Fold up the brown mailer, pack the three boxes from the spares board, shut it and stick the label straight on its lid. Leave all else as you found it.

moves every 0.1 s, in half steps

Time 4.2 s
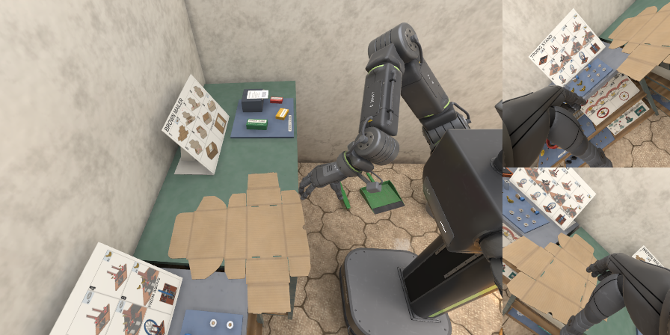C548 R537643345500600500401500510081t513490603i518589604m503590605r489590602l476588586e588577411 L542661246500600502600500491081t513510603i518411604m503410605r489410602l476412586e628642211

L490522482513488500500e501530504
L486530480517486499500e495538507
L482538481520484496500e495544507
L476548484523484496500e489552509
L471556490526484497500e485558513
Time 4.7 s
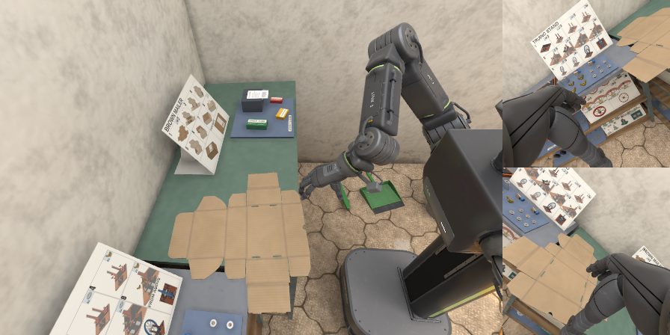C548 R537643345500600500401500510081t513490603i518589604m503590605r489590602l476588586e588577411 L538668243502599515600498501081t513510603i518411604m503410605r489410602l476412586e627649212

L463566500529484497500e477566516
L456572513530486496500e465570521
L446578529530490493500e452572524
L439580548530494493500e436570530
L430580569529500491500e425568534
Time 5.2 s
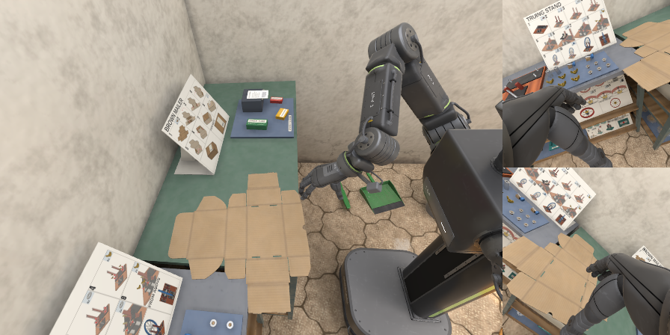C548 R537642345500600500401500510081t513490603i518589604m503590605r489590602l476588586e588577411 L529682247505594534599492507081t513510603i518411604m503410605r489410602l476412586e621661215

L422576591526504491500e411562540
L416568609522508492500e399552545
L414556624515512493500e389538548
L414544634509516495500e383522551
L415532639500520497500e379506552
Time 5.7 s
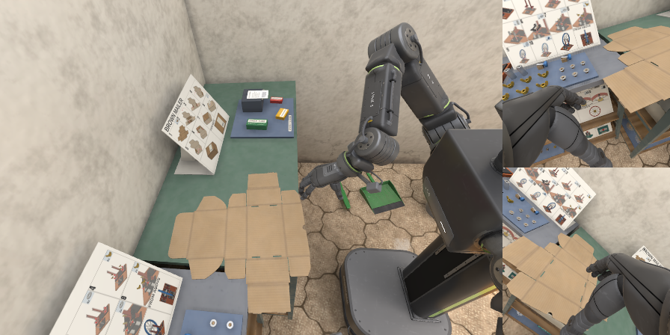C548 R537643345500600500401500510081t513490603i518589604m503590605r489590602l476588586e588577411 L515694266513589544599485501081t513510603i518411604m503410605r489410602l476412586e602671224

L420520638494522499500e377488553
L424510631486522502500e380472553
L430500616480520504500e387456552
L434492599474518506500e396444550
L440484581471516509500e406436547
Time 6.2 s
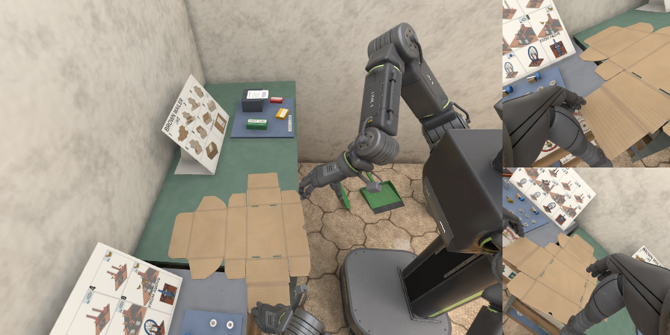C548 R537642345500600500401500510081t513490603i518589604m503590605r489590602l476588586e588577411 L500697291519593532598484487081t513510603i518411604m503410605r489410602l476412586e580666234

L443480563468514511500e418430542
L448474546466510513500e430428538
L452472530468508514500e440430534
L457470517469506513500e452434530
L462472508473504512500e464444525
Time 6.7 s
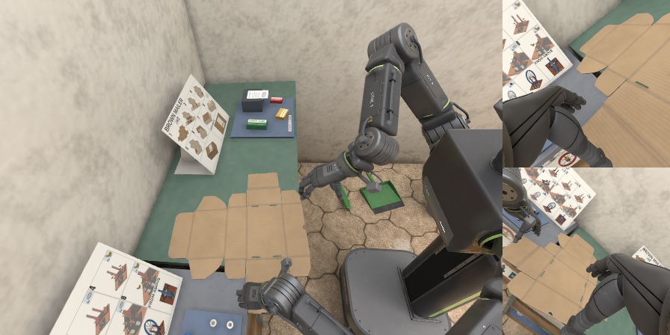C548 R537643345500600500401500510081t513490603i518589604m503590605r489590602l476588586e588577411 L490693298514598512598488483081t513510603i518411604m503410605r489410602l476412586e567653241

L470474502478502511500e471454522
L477478498484502508500e479462515
L485484497490500506500
hold
hold
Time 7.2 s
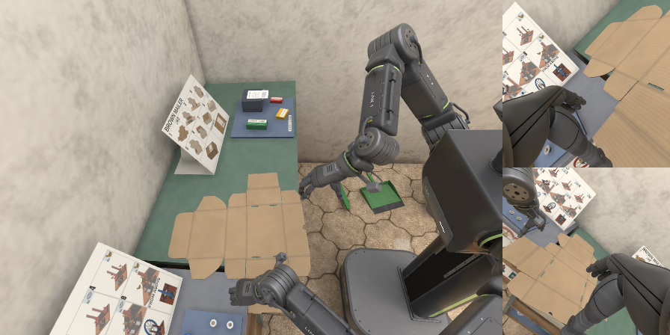C548 R537643345500600500401500510081t513490603i518589604m503590605r489590602l476588586e588577411 L486690297509600503598491484081t513510603i518411604m503410605r489410602l476412586e563646244

hold
hold
hold
hold
L504496502
L505496503
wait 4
R497498500499498498500
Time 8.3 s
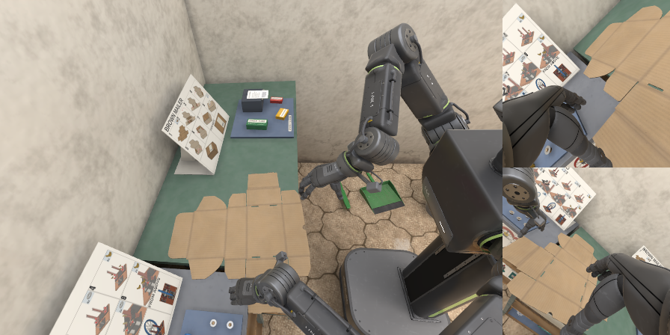C548 R537642345500600500401500510081t513490603i518589604m503590605r489590602l476588586e588577411 L486689297509600503598491484081t513510603i518411604m503410605r489410602l476412586e563646244

R484494493496490498500e479518510
R461490488492482496500e463540521
R432486487486472496500e444566533
R398486499482466497500e432596546
R364494525480462498500e425624557
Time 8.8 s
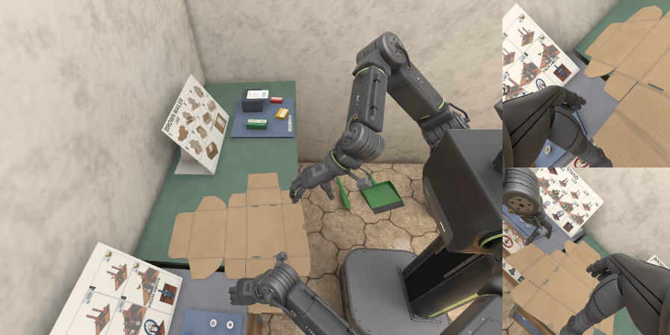C548 R529641342503600495400503498081t513490603i518589604m503590605r489590602l476588586e582585415 L486689297509600503598491484081t513510603i518411604m503410605r489410602l476412586e563645244

R336514566480466501500e429650565
R316548617483472504500e440672571
R312590671490480506500e457684573
R326636719498490504500e477688572
R357674753507496502500e497680568
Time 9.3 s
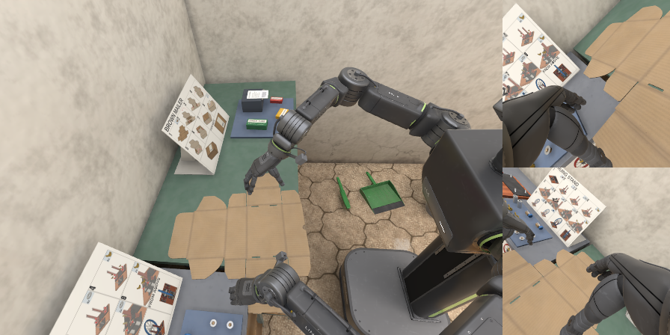C548 R496649363504599486402501479081t513490603i518589604m503590605r489590602l476588586e571615427 L486689297509600503598491484081t513510603i518411604m503410605r489410602l476412586e563646244

R398698765514502498500e513664559 Le498500504
R442700752519504495500e523642549
R476680718520506493500e526612538
R499638665518504493500e525582526
R508588606
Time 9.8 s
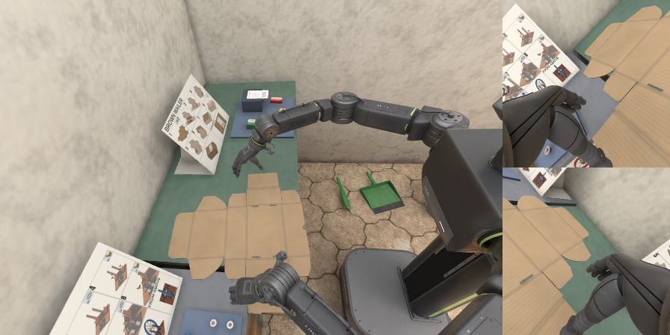C548 R484684407508600495402507481081t513490603i518589604m503590605r489590602l476588586e574641437 L486689298509600502598491484081t513510603i518411604m503410605r489410602l476412586e563646244

R508544556507502496500
hold
hold
hold
hold
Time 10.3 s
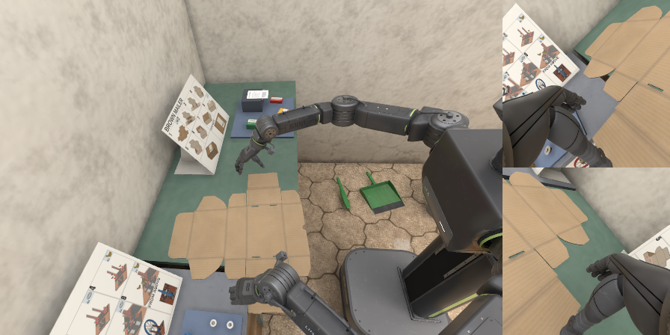C548 R484689414510600498402509482081t513490603i518589604m503590605r489590602l476588586e576644438 L486689298509600502598491484081t513510603i518411604m503410605r489410602l476412586e563646244

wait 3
R504496499
hold
R504496499
hold
hold
R501524492t500505501i500495501m500494500r500494500l500496502 L499516506t500495501i500505501m500506500r500506500l500504502
R497550484t500511501i500489501m500489500r500489500l500492504 L498536510t500489501i500511501m500511500r500511500l500508504
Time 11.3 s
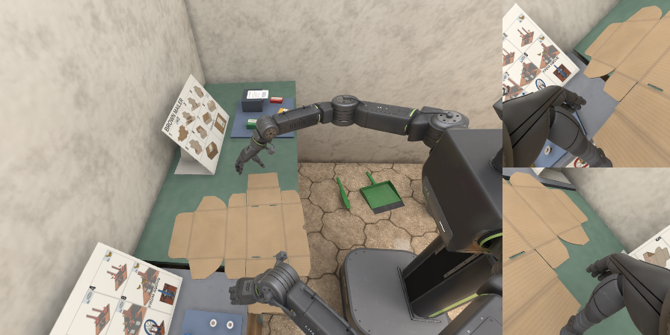C548 R484689414510600498402509482081t513490604i518588605m503589605r490589602l476587586e576644438 L486689298509600502598491484081t513510604i518412605m503411605r489411602l476413586e563646244

R498572478i500488501m500488500r500488500l500492504 L496552517i500512501m500512500r500512500l500508504
R498578478501498502500t500506500i500495500m500495500r500495500l500494503 L494560518497500500500t500494500i500505500m500505500r500505500l500506503
R500570484t500504500i500497500m500495500r500496500l501496502 L497556515t500496500i500503500m500504500r500504500l500504502
R508560491t500513500i500494500 L500552513t500487500i500506500m500503500
R522542495t500502500i500499500m500498500r500498500l500499500 L504546507t500498500i500501500m500502500
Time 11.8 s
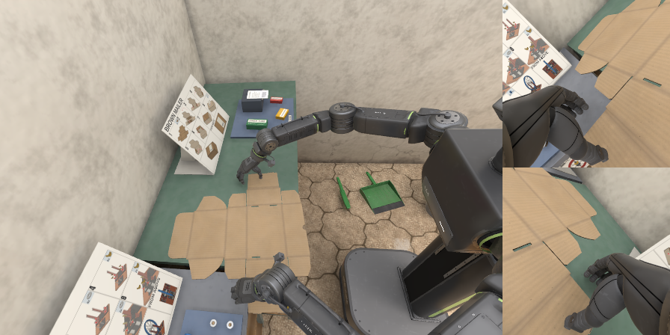C548 R484703410509600499402509481061t513503605i518576606m503576605r490577602l477578591e575650435 L485700301510600501598491484061t513497605i518424606m503423605r490423602l476422591e562650247

R536524499498502501500t500513500i500494500m500497500r500499500 L505540503t500487500i500506500m500504500
R551512499500504500500t500495500i500502500m500499500 L514530501t500505500i500498500m500501500
R561504501500508500500t500496500m499500500 L523520502t500504500
R568504500499510498500m500501500e541496549 L530512501501504502500m500499500
R572504499499510498500i500501500 L537506500500506500500
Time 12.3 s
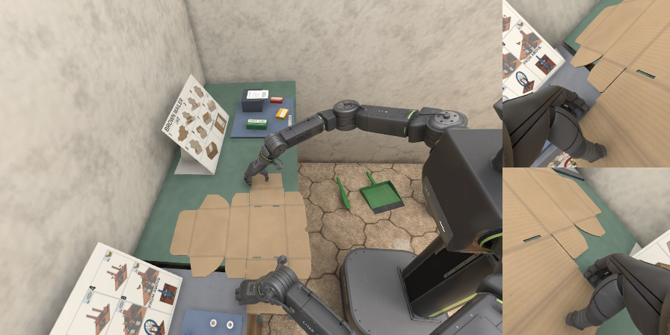C548 R492706410508600498402508484060t513504605i518576605m503577605r490576602l477575592e581651442 L487706301509600501598491484059t513496605i518425606m503425605r490423602l476423591e563653247

R574504501499510498500m501499501 L544502500502510499500
R575504500500510497500 L547502500502512499500e518494472
R575504500500510497500i500499500 L551502499502514499500i500501500
R570504499500510497500i500498500m500496500 L547500500500516500500
R552504500l500502499 L537498500
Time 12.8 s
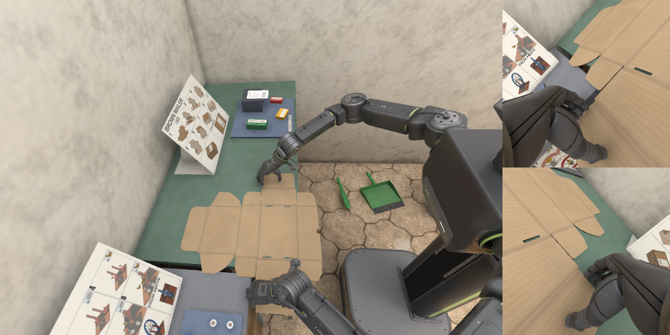C548 R505706410507600498401507491062t513503605i518577605m504578605r490576602l477575592e590651451 L495706301509600501597492476060t513497605i518424605m503425605r490423602l476423591e567653241

R534504500m500495500
hold
hold
Rl499503499
Ri500498500
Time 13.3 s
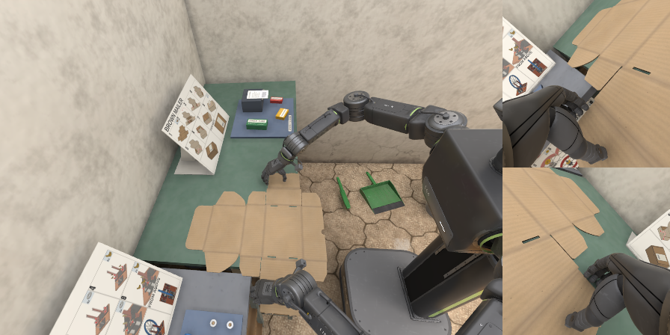C548 R509706410507600498401507492060t513503605i518576605m504576605r490576602l478575592e592651453 L498706301509600501596491473060t513497605i518424605m503425605r490423602l476423591e568652239

hold
hold
L502500499
Rm499497501
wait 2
Ri500501500 B496500500
B485500500
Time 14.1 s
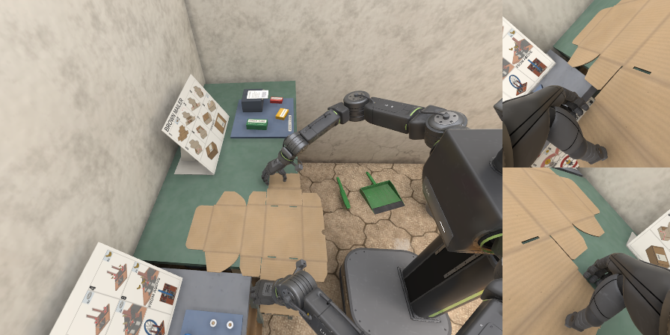C548 R509706409507600498401507492059t513503605i518575605m503576605r490576602l477576591e593651453 L498706301509600501596491473060t513497605i518424605m503425605r490423602l476423591e569652239

Rm500497500 B475500500
B472500500
Rm501495501 L507494499 B481500500
R498504501m501499500
Rm501502500
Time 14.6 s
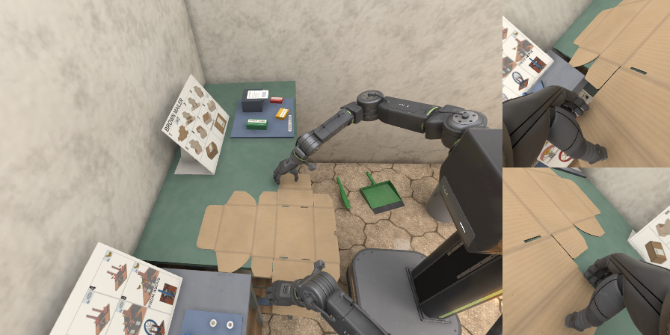C548 R520705409507600498401507492059t513503605i518576605m503573606r490576602l477576591e602651452 L509705299509600501596492473060t513497605i518424605m503424605r490423602l476423591e578652238

hold
Rm500506501
Rm500507501
Ri500503500m500507501
Ri500501500
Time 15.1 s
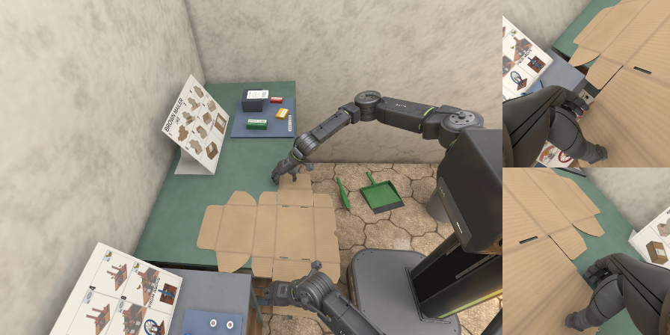C548 R519706409508600498401507492059t513503605i518576605m504574605r490576602l477576591e602651452 L508706299509600501596491473060t513497605i518424605m503425605r490423602l476423591e578652238

Rm500506500
hold
Rm499507501
hold
Ri500499500m499506501
hold
R500498500500500500500
R491486502m500506501 L491486502
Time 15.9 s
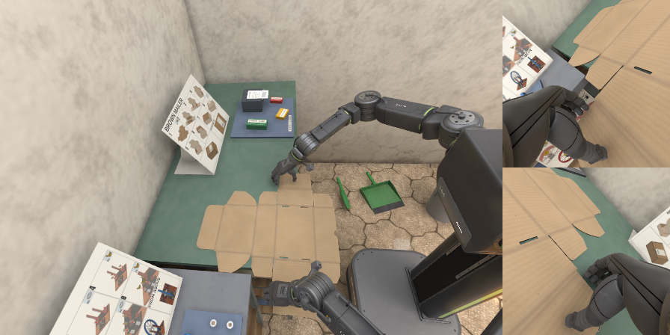C548 R519706409508600498401508492060t513503605i518575605m503575605r490576602l477576591e602651452 L508706299509600501596491473060t513497605i518424605m503425605r490423602l476423591e578652238

R480466504499500498500 L480466504
R469456500497490500500m500502500 L472454510501510502500
R467456491497478503500i500499500m500501500r500499500l500499500 L470454517504522505500m500501500r500501500l501501500
R467470486496464508500t500503500i500497500m500497500r500497500 L471468522506536508500t500498500i500501500r500503500l501502501
R469484482496456511500m500496500 L472482523508544509500t501484499i500508500m500505499
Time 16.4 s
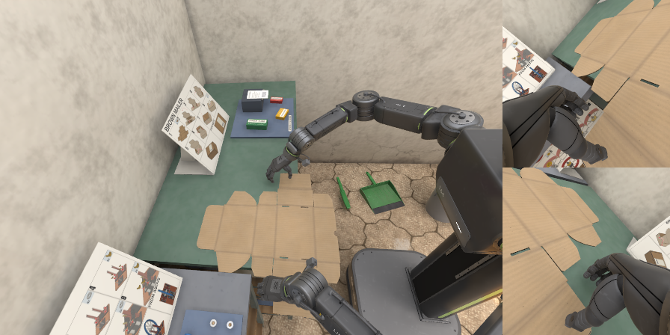C548 R513700408508600497402507484062t513503605i518574605m503581606r490575602l477574592e599649450 L503700302508600501593493465059t513497605i518425605m503425605r490424602l477424591e576650240

R471494480495452512500 L474492525507546512500t500498500i500503500m500502500
R472500479495452512500t500502500i500499500m500496500r500498500l499501499 L475498526507548512500t500486499i500508500m500505500r500504500l500502500
R472500479495452512500t500503500i500497500m500496500r500497500l499500499 L475502526507548512500t499503500i500501500m500502501l499502500
R472502479494452515500m500495500r500497500l499500499 L476502525507550512500m500502500l499501500
R472502479494452515500m500495500l499501499 L476502525507550512500l500502500
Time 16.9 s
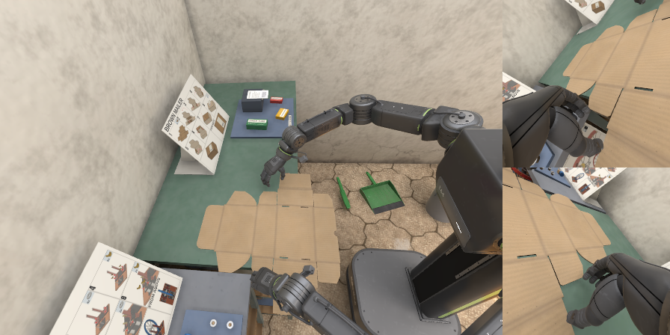C548 R507699404501600495411499454052t513508605i518571605m503574606r490571602l477570593e596651447 L498699307502600504578501437045t512488605i518431606m503430605r490429602l477427592e573652244

R472502479494452515500t500506500i500497500m500498500r500496500l499499499 L476502525507550512500t501500500i500501500m500501500r500501500
R474502478495450512500t500499500i500499500r500499500l499500499 L476502528507550512500t500498500i500501500r500505500l500506500
R472502479495450512500t500504500i500496500m500495500r500496500l500502498 L475502526507548512500t501485498i500508499m500504499
R472502479495450512500 L475502526507548512500t500498500i500503500m500503500r500503500l500502500
R472502479495452512500 L476502525507548512500t501487498i500508499m500505499r500501500l500501500
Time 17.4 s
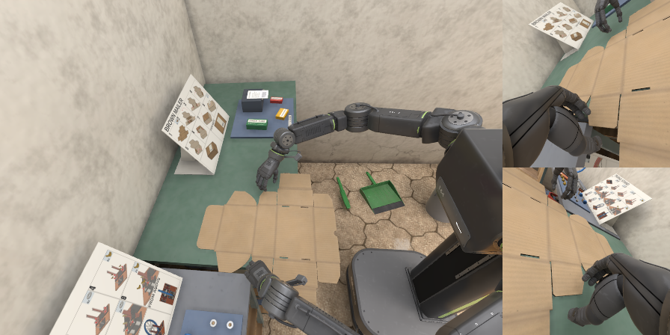C548 R501700400495599491431490428044t513511605i518567605m503568606r490567602l477569593e590655439 L492700312497600509554509416035t513482604i518436605m504433605r490434602l477432592e570655252

R479502481496462511500t501517497i500491499m500495499l499499499 L483502520506540510500t500505501i500498501m500501501
Rt500501500i501500500m500499500 Li500498500
Ri500501500
Rm500501500 L503498503
hold
